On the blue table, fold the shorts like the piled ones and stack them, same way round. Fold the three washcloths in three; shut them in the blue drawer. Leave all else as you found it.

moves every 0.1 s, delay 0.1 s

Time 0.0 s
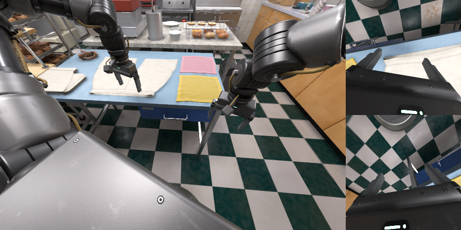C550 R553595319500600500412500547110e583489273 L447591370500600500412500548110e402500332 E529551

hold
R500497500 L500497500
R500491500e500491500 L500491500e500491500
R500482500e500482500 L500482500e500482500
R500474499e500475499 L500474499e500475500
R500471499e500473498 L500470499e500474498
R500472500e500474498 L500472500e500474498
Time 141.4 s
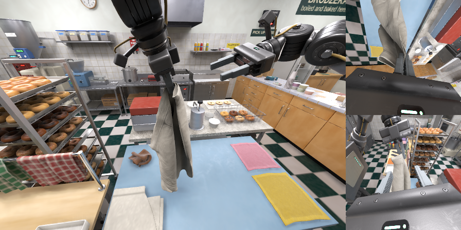C531 R533517341406533489480475595059e637524297 L501531338527589536480469593003e432483277 E488532

hold
hold
hold
hold
hold
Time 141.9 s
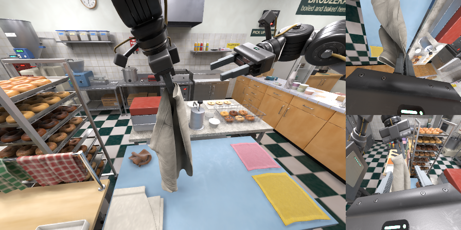C531 R533517341406533489480475595059e637524297 L501531338527589536480469593003e432483277 E488532

R495502500501502501500e501499498 L497499501500495499500
R491504500502504502500 L495500503499490498500
R488505500503506503500 L493500503499487498500
R488504499503506503500 L493500503499487498500e501498497
R487504499503506502500 L493499503499487498500e501495494
R488505499502506502500 L493499503499487497500e501496495
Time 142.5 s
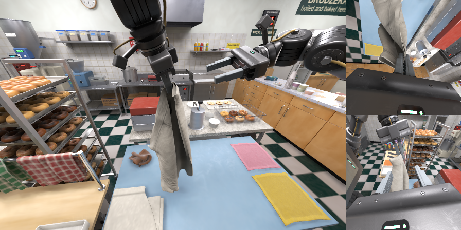C531 R528519341405530499489470595059e638525296 L498531340523589539462471588003e432483276 E488532

R487505500502506502500 L493499503499487497500e501498497
R488505500502506503500 L493500504499487497500e501500499
R487505500503506503500 L493500504499487498500e502499500
R488505500503506503497 L493500504499487498500e503497498
R488505500502506502500 L494499503499487498500e503497497
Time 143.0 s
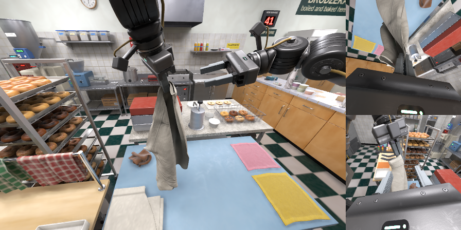C531 R523522342404526508499467594059e639527296 L495532341519589541444475579003e433482276 E488532

R489505500502506502500 L494499503499487498500e504499497
R488505499502506502500 L493499503499487497500e503498496
R487505499503505502500 L493500503499487497500e504496494
R487505500503505503500 L493500503500487497500e504496495
R487505500503506503500 L493500503499488498500e504498498
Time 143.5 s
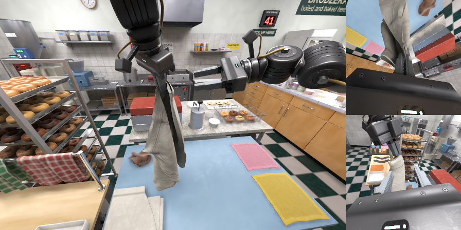C531 R517524342404522518509463593056e637526298 L492532343513589543428479566003e435481274 E488532

R488505500502506503500 L493499504499487498500e505500500
R488504500502506502500 L493499504499487498500e506498498
R488505500502506502500 L493500503499487498500e506499498
R488505499503506502497 L493500503499487497500e505499498
R488505499503506503500 L493500503499487497500e506499497
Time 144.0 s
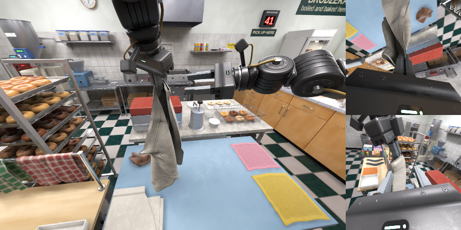C531 R511527342406517529520460590056e635525300 L489532345507590544415483549003e437480273 E488532

R488505500502506503500 L493499503499487497500e507497495
R487505500502506502500 L493499503499487498500e508497496
R489505500502505502500 L494499503500488498500e507499499
R493503500502504501500 L496500502500492499500
R497502500
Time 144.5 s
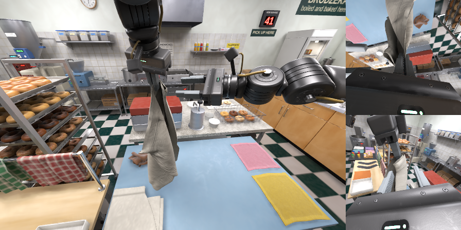C531 R506529342408512538530458586053e631524304 L485532347502590544406487530003e440480272 E488532

hold
hold
hold
hold
hold
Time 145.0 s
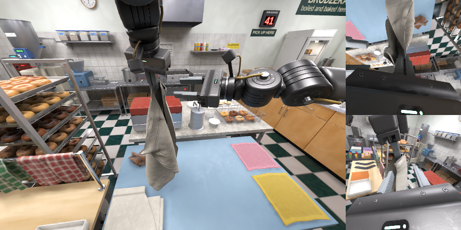C531 R505530342409512539531457585053e631523304 L485532347501590544405487529003e441480272 E488532

hold
hold
hold
hold
hold
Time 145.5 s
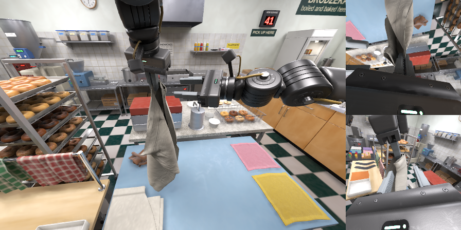C531 R505530342409512539531458585053e631523304 L485532347501590543405487529003e441480272 E488532

hold
hold
hold
hold
hold
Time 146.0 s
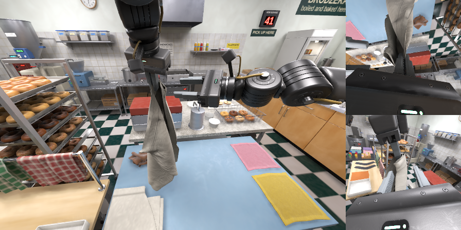C531 R505530342409512539531458585053e631523304 L485532347501590543405487529003e441480272 E488532

hold
hold
hold
hold
hold
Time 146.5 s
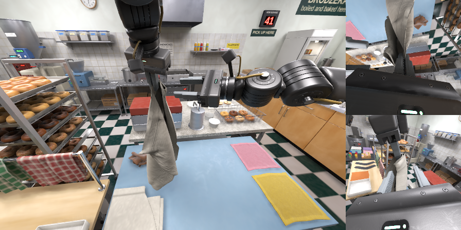C531 R505530342409512539531457585053e631523304 L485532347501590544405487529003e441480272 E488532

hold
hold
hold
hold
hold
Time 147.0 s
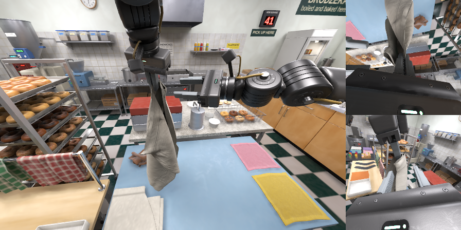C531 R505530342409512539531457585053e631523304 L485532347501590544405487529003e441480272 E488532

hold
hold
hold
hold
hold
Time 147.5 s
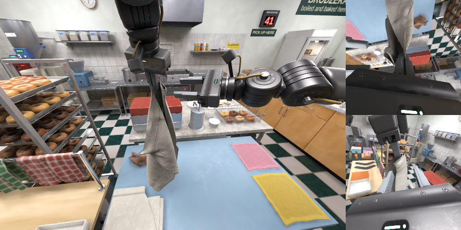C531 R505530342409512539531457585053e631523304 L485532347501590543405487529003e441480272 E488532

hold
hold
hold
hold
hold
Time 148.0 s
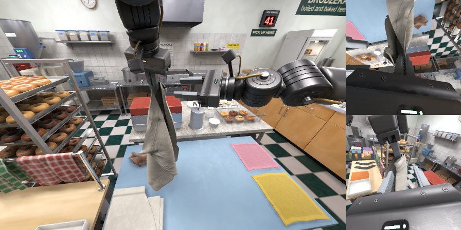C531 R505530342409512539531457585053e631523304 L485532347501590543405487529003e441480272 E488532

hold
hold
hold
hold
hold
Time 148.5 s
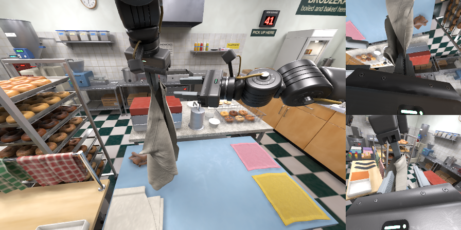C531 R505530342409512539531457585053e631523304 L485532347501590544405487529003e441480272 E488532

hold
hold
hold
hold
hold
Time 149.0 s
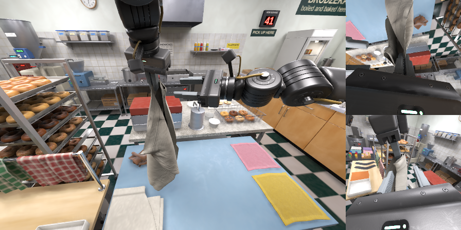C531 R505530342409512539531457585053e631523304 L485532347501590543405487529003e441480272 E488532

hold
hold
hold
hold
hold
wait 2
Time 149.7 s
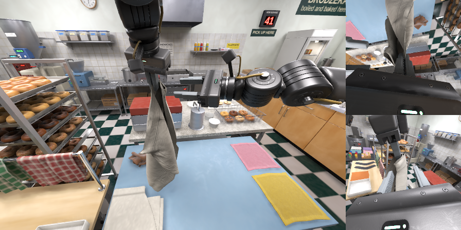C531 R505530342409512539531457585053e631523304 L485532347501590543405487529003e441480272 E488532

hold
hold
hold
hold
hold
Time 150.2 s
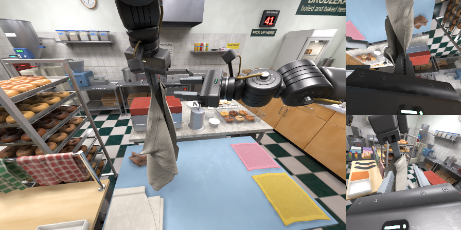C531 R505530342409512539531457585053e631523304 L485532347501590543405487529003e441480272 E488532

hold
hold
hold
R500499499500500500497
R499500499500501501500 L500499499500497498500
R497500500500503502500 L500499499500494497500
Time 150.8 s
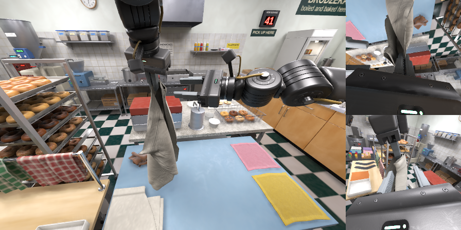C531 R505529342409512539531458585050e631523304 L485532347501590543405487529003e440480272 E488532

R496501500500504503500 L499499500500492496500
R495500500500505503496 L499499500500491496500
R496500500500505503500 L499499500500490495500
R496500500500505502500 L500499499500490495500
R496501500500504502500 L500499499500490495500
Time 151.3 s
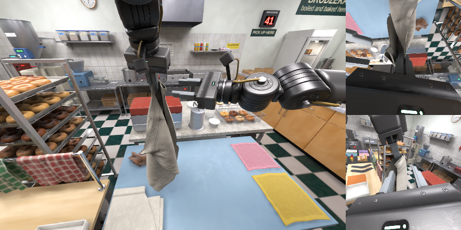C531 R503530342411508546539459583046e628522306 L485532347501590544401494515003e440480274 E488532

R495501500500504503496 L500499499500491495500
R495501500500505503500 L500499499500491495500
R494500501500505503500 L500499500500491496500e501498498
R494500502 L500499500500493497500
R494500502500502501500 L500499499
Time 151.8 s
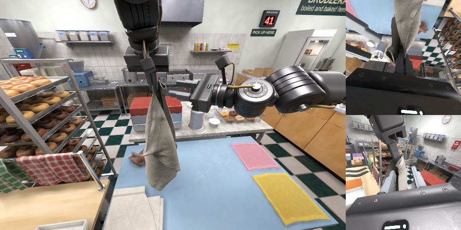C531 R501530343415504552547461579042e624520309 L485532347501590544400502500003e440481274 E488532

R495500502
R494500502500500500497
R494500503
R494500503
R494500503
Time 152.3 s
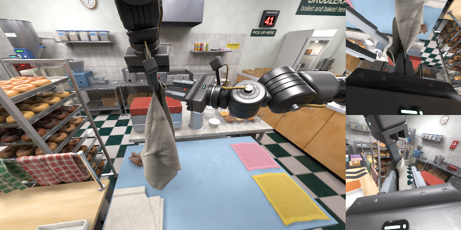C531 R498531344415504553548461579039e621520311 L485532347501590544400502498003e440481274 E488532

R495500503
R495500503
R495500503
R494500503
R494500503e494495502
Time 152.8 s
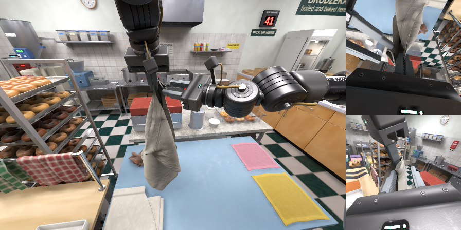C531 R496531346415504553547461579039e619519313 L485532347501590544400502498003e440481274 E488532

R495500503e494495501
R495500503e494497502
R495500503e495499503
R494499503e494499504
R495499503e494500504
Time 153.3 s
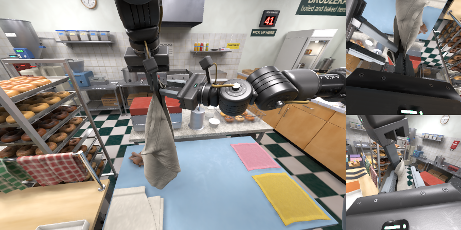C531 R493531348415504553547461579039e616518315 L485532347502590544400502498003e440481274 E488532

R496500502
hold
hold
hold
hold
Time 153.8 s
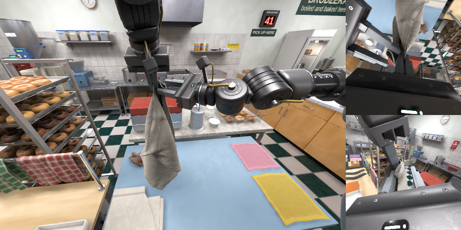C531 R492531349415504553548461579039e615518315 L485532347502590544400502498003e440481274 E488532

hold
R500499499
hold
hold
hold
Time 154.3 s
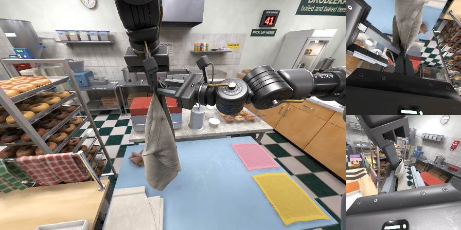C531 R492531348415504553547461579039e615518315 L485532347502590544400502498003e440481274 E488532

hold
R500500499
hold
hold
hold
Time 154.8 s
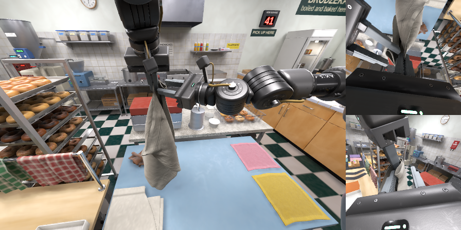C531 R492531348415504553547461579039e615518315 L485532347502590544400502498003e440481274 E488532

hold
hold
hold
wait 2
R500500499500500500491
hold
